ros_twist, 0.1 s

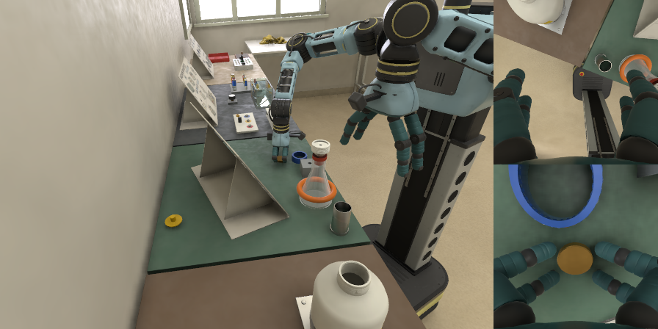R 378 -317 0, 0 0 -100, 64 76 0, 37, tips 19 -26 111, 19 26 111, -19 26 111, -19 -26 110. L 508 186 334, 0 0 -100, 0 -100 0, 112, tips 19 66 131, 19 -66 131, -19 -66 131, -19 66 131. Base. Camera 931 478 613, -38 -75 -54, -88 48 -6

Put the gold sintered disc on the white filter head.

right_twist: {linear: {x: 0.000, y: 0.000, z: 0.000}, angular: {x: 0.00, y: 0.00, z: 0.00}}
right_gripper: {position: 0.037}
right_thumb: {thumb_x: 0.000, thumb_y: 0.000, thumb_z: 0.000}
right_index: {index_x: 0.000, index_y: 0.000, index_z: 0.000}
right_middle: {middle_x: 0.000, middle_y: 0.000, middle_z: 0.000}
right_ring: {ring_x: 0.000, ring_y: 0.000, ring_z: 0.000}
left_twist: {linear: {x: 0.000, y: 0.000, z: 0.000}, angular: {x: 0.00, y: 0.00, z: 0.00}}
left_gripper: {position: 0.112}
left_thumb: {thumb_x: 0.000, thumb_y: 0.000, thumb_z: 0.000}
left_index: {index_x: 0.000, index_y: 0.000, index_z: 0.000}
left_middle: {middle_x: 0.000, middle_y: 0.000, middle_z: 0.000}
left_ring: {ring_x: 0.000, ring_y: 0.000, ring_z: 0.000}
cmd_vel: {linear: {x: 0.000, y: 0.000}, angular: {z: 0.00}}
